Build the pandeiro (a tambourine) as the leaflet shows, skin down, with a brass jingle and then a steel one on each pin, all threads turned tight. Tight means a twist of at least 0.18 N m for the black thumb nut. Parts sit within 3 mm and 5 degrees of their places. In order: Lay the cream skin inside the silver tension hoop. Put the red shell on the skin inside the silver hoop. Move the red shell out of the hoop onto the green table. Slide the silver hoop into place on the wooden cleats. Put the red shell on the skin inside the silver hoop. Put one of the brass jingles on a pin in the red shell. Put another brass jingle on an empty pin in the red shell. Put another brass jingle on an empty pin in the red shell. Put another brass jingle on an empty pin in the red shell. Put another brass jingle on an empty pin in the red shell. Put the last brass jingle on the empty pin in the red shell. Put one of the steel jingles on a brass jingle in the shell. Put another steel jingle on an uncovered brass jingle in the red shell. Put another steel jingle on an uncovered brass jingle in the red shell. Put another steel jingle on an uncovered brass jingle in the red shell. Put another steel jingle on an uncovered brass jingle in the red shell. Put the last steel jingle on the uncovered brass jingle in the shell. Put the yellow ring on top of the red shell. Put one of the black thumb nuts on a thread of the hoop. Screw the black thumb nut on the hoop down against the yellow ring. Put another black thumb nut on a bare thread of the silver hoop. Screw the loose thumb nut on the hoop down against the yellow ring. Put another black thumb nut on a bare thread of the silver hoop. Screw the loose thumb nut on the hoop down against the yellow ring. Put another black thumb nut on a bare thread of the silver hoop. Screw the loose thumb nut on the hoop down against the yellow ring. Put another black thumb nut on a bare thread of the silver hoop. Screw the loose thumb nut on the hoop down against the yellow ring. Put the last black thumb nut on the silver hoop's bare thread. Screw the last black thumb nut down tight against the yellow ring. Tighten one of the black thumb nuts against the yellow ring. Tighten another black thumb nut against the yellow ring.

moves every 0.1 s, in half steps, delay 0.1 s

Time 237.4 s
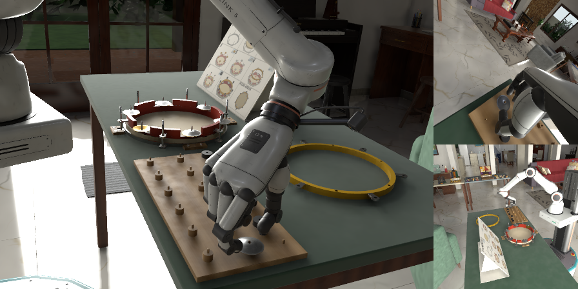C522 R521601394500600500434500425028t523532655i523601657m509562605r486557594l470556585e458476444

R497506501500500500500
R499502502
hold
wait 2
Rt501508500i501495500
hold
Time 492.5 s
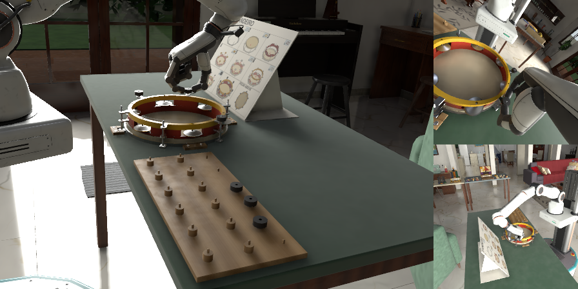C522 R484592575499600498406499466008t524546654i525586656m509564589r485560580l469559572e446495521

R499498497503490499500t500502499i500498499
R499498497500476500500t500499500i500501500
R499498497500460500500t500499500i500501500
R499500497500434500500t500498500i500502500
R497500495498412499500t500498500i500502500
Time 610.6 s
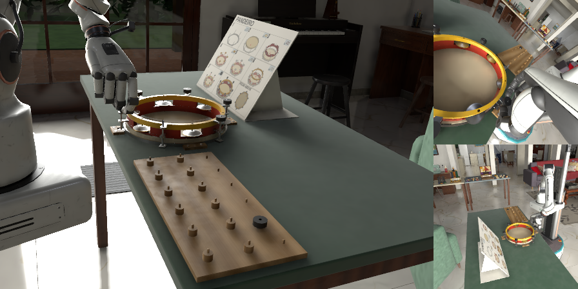C522 R444592522499600500575500434015t525541654i525591656m509563594r486560582l469557575e417464455

R501496496501394498500m500500508r500499504
R503496497501392498500m500499507r500498504l501499504
R503498497501392498500m500500503r500499504l501500502
R501498496503394499500m500500502r500500503l501500503
R501498498502394501500r500500503
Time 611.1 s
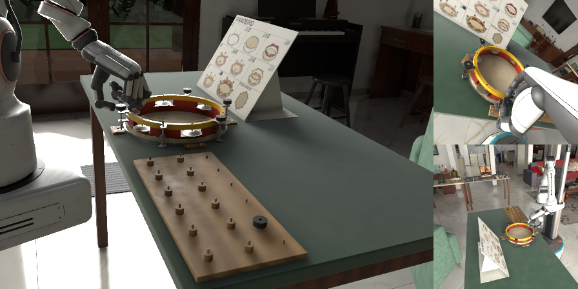C522 R445592522500600499596500529015t524541654i525592656m509562604r486556591l470555582e418451435

R501498498502402501500r500501502l500500502
R499498496502438501500m500500501
R498498493502478501500t500501500
hold
Rr500500501
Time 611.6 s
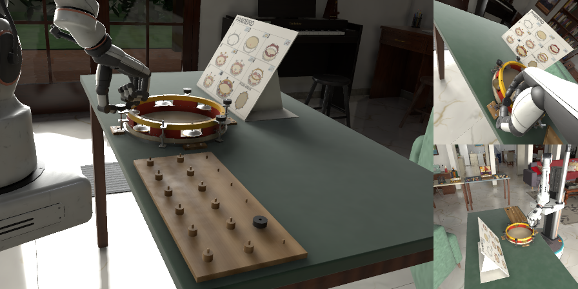C522 R444592522500600499563501577014t524541654i525592656m509562605r486557593l470555584e421448427

hold
hold
R503498497
hold
R501498496
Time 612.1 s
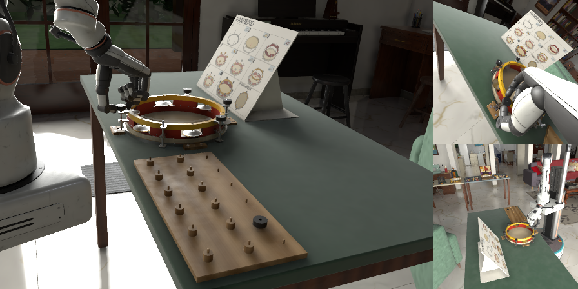C522 R445592522500600499564500577014t524541654i525592656m509562605r486557594l470555584e421448427

hold
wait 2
Rt500505500i500495500
hold
Ri501495500
Rt500498500i500499500
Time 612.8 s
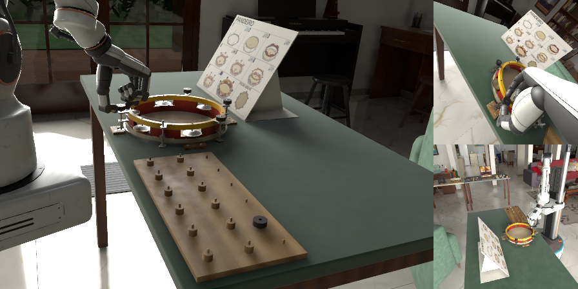C522 R445592522500600499564500577010t524543655i525588657m509562605r486557594l470555584e421448427

Rt500501498i500497498m500500499r500500499
Rt501505497i501494497m500500496r500500496l501501497
Rt501507497i501493496m500499495l501501496
Rt501503499i501496498m500500495r500500496
R500496500500520500500i500497499m500500495r500500496l501501496
R502496501502560501500m500500496r499500496
R500498500500588500500t500505499m500500496r499500496l500501497
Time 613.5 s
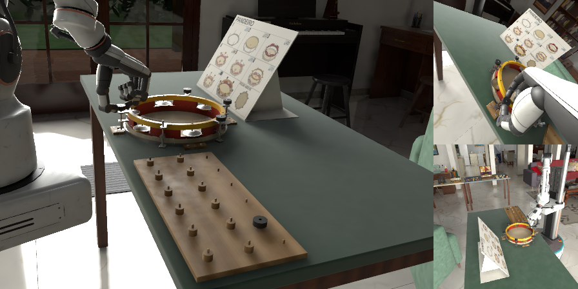C522 R445592522500600500573500569009t525544654i525586656m509562598r486557588l470557579e420448429

R499498497498598499500t501506498i501496499m500500496r500501496l500501497
R495498496498600499500t501507498m500500496r500501496l500501497
R494500498498602499500t501508498i501494498m500500496r500501496l500501497
R496500499497600501500t501508497i501493497m500501497l500501497
R496498499497600501500t501509497m500501497r499502498l500501498
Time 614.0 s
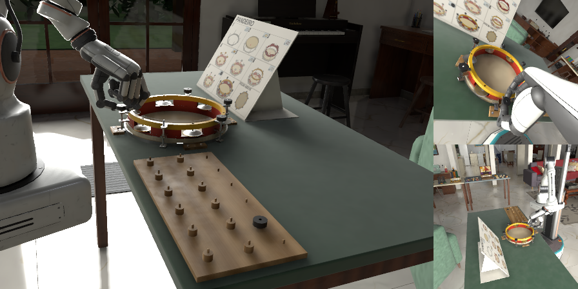C522 R445591521501600501598499481008t524545654i525586657m509562591r486558582l469558574e415458448

R496500499497600501500i501492496m500502498
R497500501499600502500t501510496i501491496r500502499
R497498501499598502500r500502498
R497500501499600502500
R497500501499600502500
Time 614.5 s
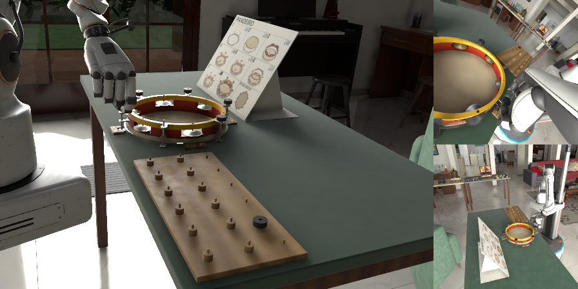C522 R444592522502600500541499409008t524546654i525586656m509564589r486561580l469559573e422473464

R500498500501600503500
R500498500501602503500
R500498500501600504500
R500498500501580504500
R500498500501542503500
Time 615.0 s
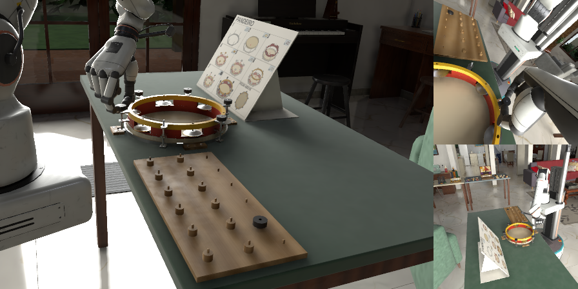C522 R444592522501600498451499413008t524546654i525586656m509564589r486561579l469559572e435478466

hold
hold
R499498497502494501500t501507497i501493497
R499498497502488501500t500503499i500497499
R499498497502476501500t500499500i500501500
